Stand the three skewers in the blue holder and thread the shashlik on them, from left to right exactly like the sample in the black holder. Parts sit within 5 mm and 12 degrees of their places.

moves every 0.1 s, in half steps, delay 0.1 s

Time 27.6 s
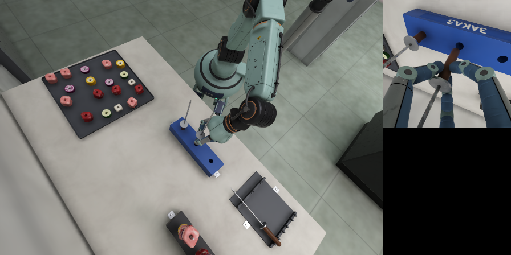C564 R534652313458591503530517406012t500486646i511506645m486508646e568571394

R507516500498500501500
R507526500
R504528499
R500532500
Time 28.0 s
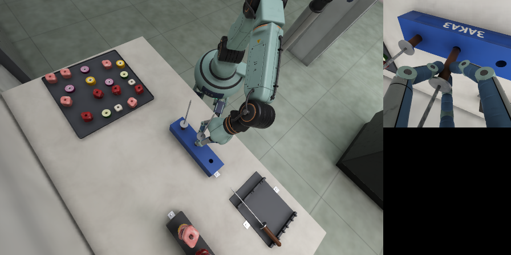C564 R535656313457590503530517406012t500486646i511506645m486508646e568571394

R500540500t499511495i493498497m515486489
R500540500
R500534500
R501524502
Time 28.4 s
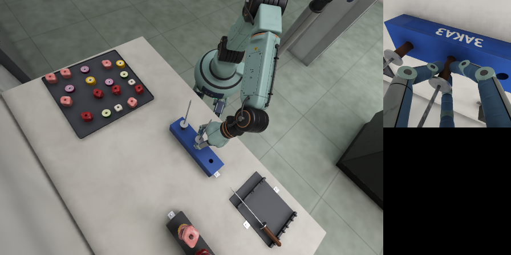C564 R535664313457590503530517406012t500486646i511506645m486508646e567572391

hold
Rt499512494m515485488
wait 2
Rt499506497i497499499m508492495
Rt500500501i499500500m500500501
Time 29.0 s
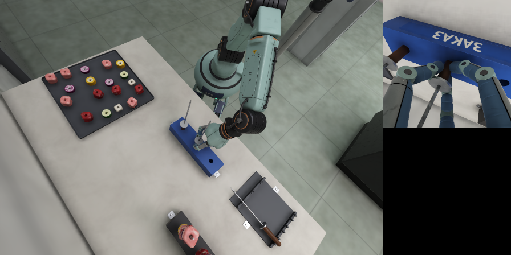C564 R535666313457590503530517406012t500486646i511506645m486507646e567573390

Rt500498500i502501500m498501500
Rt500496500i504502500m497502500
Rt500493499i507504500m494503499
Rt500493500i507504501
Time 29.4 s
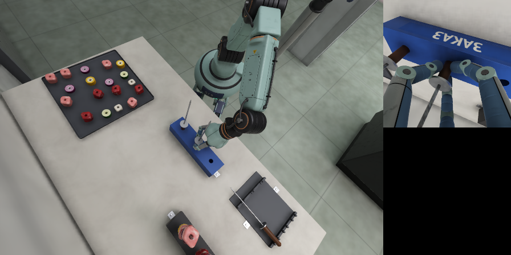C564 R535666313458590503530517406017t500483647i513507646m484509647e567573390

Rt500496500m497502500
hold
hold
hold
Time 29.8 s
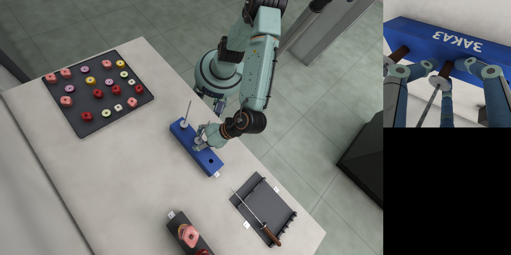C564 R535666313457590503530517406030t500477647i519511646m480512647e567573390

R527500497
R555496492
R579476481497502495500
R589458467494504487500
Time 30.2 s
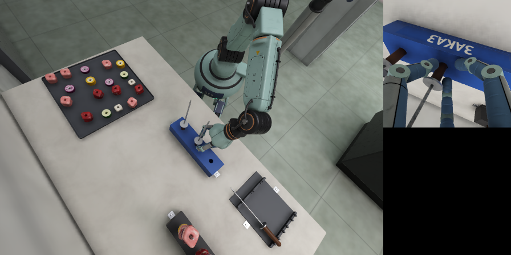C564 R541666312457590503530517406030t500477646i519511646m480512647e569573390

R584460442485508474500
R574474417478514460500
R566484408474516455500
R562488406474516455500
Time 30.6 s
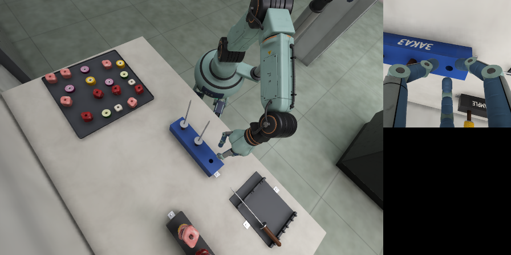C564 R560658300474597495525502403030t500477646i520511646m480512647e571574387

R560494407473516453500
R562500406473518453500
R561504408473518453500
R563510410473518453500
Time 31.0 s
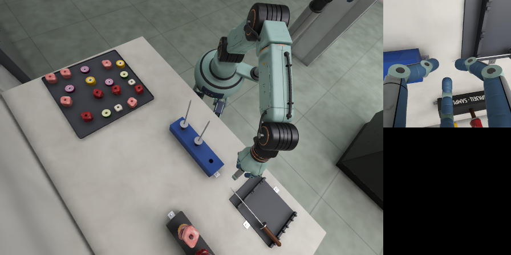C564 R574657280506598479510479403030t500477646i520511646m480512647e570580379

R561514411473520453500
R561518411476522453500
R561522411476522453500
R562526413476522453500
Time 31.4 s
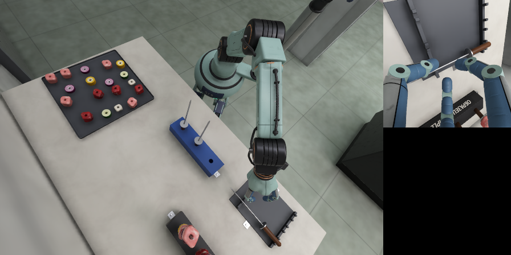C564 R589659261533586461486463408030t500477646i520511646m480512647e570587371

R556524419477520455500
R550524428479518461500
R539520443483516471500
R525514462488512479500
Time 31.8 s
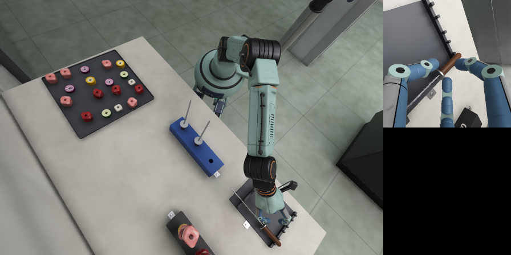C564 R603663244550566443461459418030t500477646i520511646m480512647e571596362

R511506481
R503504493498502497500
R499500498
hold
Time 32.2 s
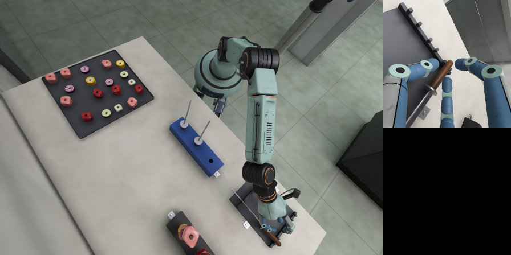C564 R607665238553558438453459422030t500477646i520511646m480512647e572600360

R496502498
R483510485
R468522473
R470538477
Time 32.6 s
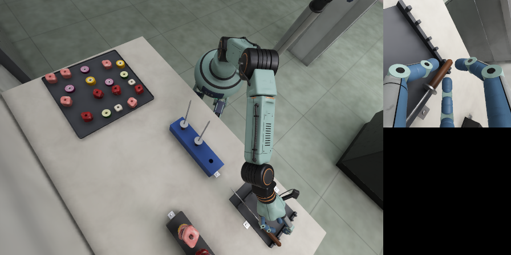C564 R605665237553558438453459422030t500477646i520511646m480512647e571602359

R483544485
R493544493
R496538498
R500522500
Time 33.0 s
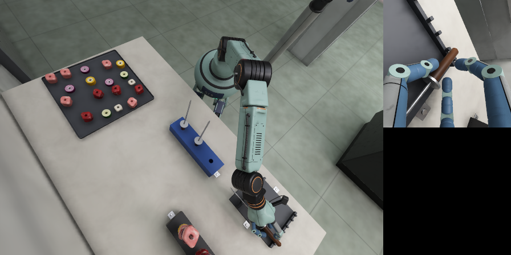C564 R601674233553558438453459422030t500477646i520511646m480512647e569609354

hold
hold
hold
Rt500505500i496498500m505497500
hold
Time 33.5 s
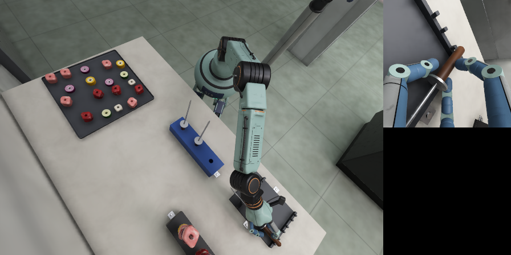C564 R601677233553558438453459422030t500477646i520511646m480512647e569610354

Rt500505500i496497500m505497500
Rt500499500i496497500m505497500
Ri498499500m505497500
Ri500500499m505497500
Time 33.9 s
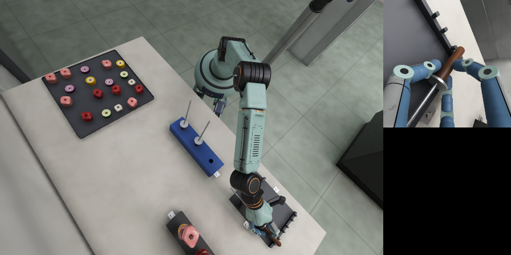C564 R601677233553558438453459422020t500480647i516509647m485508647e569610354

Rm505497500
Rt500504499i495497498m504497498
Rt500511496i487492494m511494493
Rt500516492i481489489m517490487
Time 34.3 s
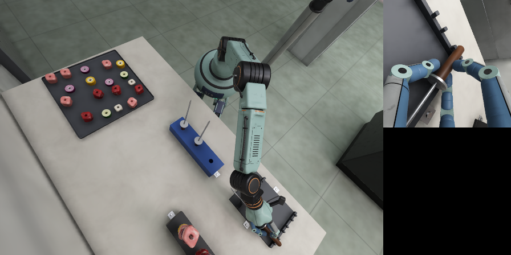C564 R601677233553558438453459422018t500479647i515509646m489506648e569610354

Rt500514493
Rt500514493i481487488m519489486
hold
hold
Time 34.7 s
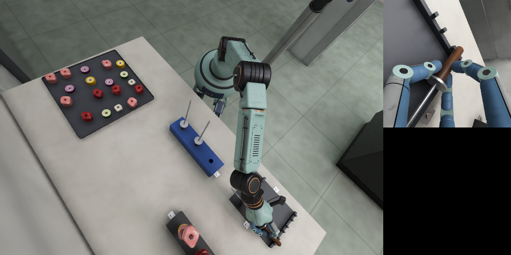C564 R601677233553557437452459422014t500482645i513509646m489506646e569610354

R498476501i481487488
R496448505502498503500
R482428524507492514500
R467420544515486526500t500511495i486493492m515489490
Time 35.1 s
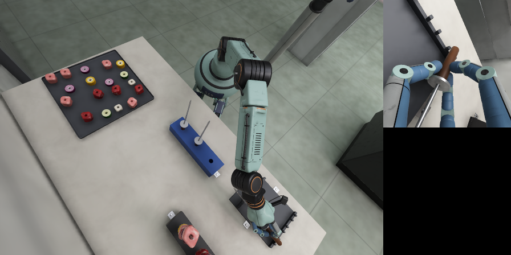C564 R600672234552558438453459422012t500483645i512506645m491507646e569607355

R449436561521484534500t500512495i485492492m516489489
R441458571523482542500t500513494i483491490m517487487
R439468574526480545500
R439470574526480545500i484492490
